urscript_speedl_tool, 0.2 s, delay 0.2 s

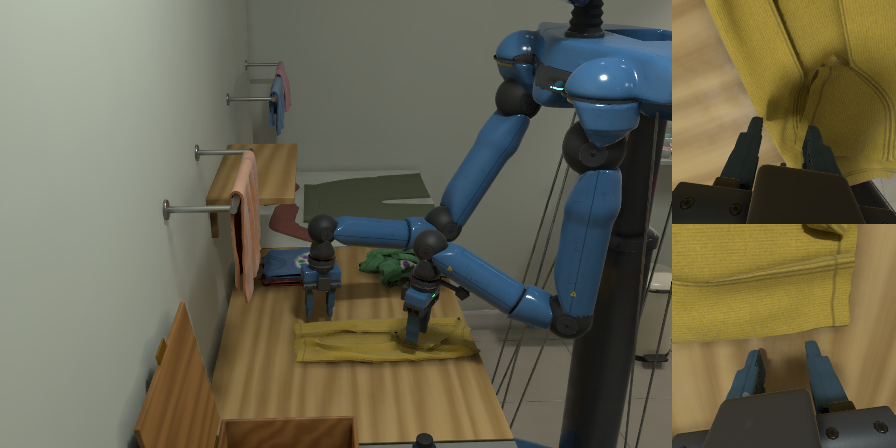R -50 870 1533, -6 100 -4, -97 -7 -22, 42. L 179 834 1371, -9 99 6, 50 0 87, 42. Base. Camera 901, 0 38 92, 100 1 0

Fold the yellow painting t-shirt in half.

speedl(in_tool([0.007, 0.009, -0.006, -0.04, 0.03, 0.12]), a=5) # right
rq_move(140) # right
speedl(in_tool([0.119, -0.115, 0.014, -0.05, -0.02, 0.62]), a=5) # left
rq_move(141) # left
set_base([0.000, 0.000, 0.00])
